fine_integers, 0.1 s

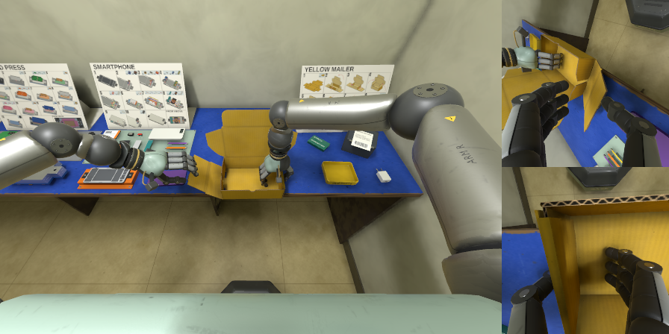R 550 -96 22, 0 -3 -100, -5 100 -3, 60, tips 0 -39 145, 23 38 147, 0 38 147, -23 38 147. L 489 214 139, 21 -66 -72, -21 69 -69, 50, tips 0 34 145, 23 -34 147, 0 -33 147, -23 -33 146. Base. Head 0 52. Camera 129 2 642, 61 0 -79, 0 -100 0
55019,-9633,2204,777,-31389,543,5998,0,-3946,14527,2303,3800,14663,0,3822,14671,-2303,3794,14665,48920,21360,13868,-4196,27800,-11196,4993,0,3413,14497,2303,-3350,14654,0,-3350,14662,-2303,-3316,14638,0,0,0,8,9074

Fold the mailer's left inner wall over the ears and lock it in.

54885,-9710,1657,810,-31333,780,6210,0,-3984,14528,2303,3659,14662,0,3938,14725,-2303,4062,14666,49022,21460,13867,-4195,27843,-11086,5214,0,3613,14497,2303,-3450,14654,0,-3450,14662,-2303,-3516,14638,-4,4,3,10,9074
